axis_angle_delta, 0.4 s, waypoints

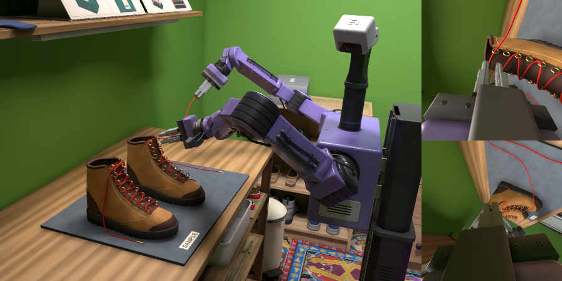R 621 -233 287, 47 60 -65, -77 -9 -63, 3. L 612 94 216, 94 -2 -34, -34 1 -94, 12. Base. Camera 58 1267 671, 30 -89 -34, -94 -33 4

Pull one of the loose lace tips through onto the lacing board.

right position: 0.1 1.5 -0.4; gripper: 0.0
left position: 1.6 0.1 0.6; rotation: 0.23 0.97 -0.10 17.2
base: 0.0 0.0 -0.1
